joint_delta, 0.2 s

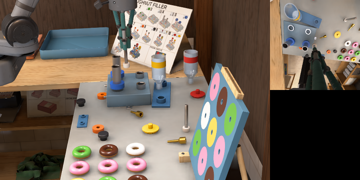R joints 25 -47 22 95 -21 75 -54, 541 64 243, 0 -1 -100, 82 -58 0, 10. Torso joints 801. Camera 553 -1496 764, 1 91 -41, 100 -3 -4

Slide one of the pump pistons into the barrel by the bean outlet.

R444493489472486549543490
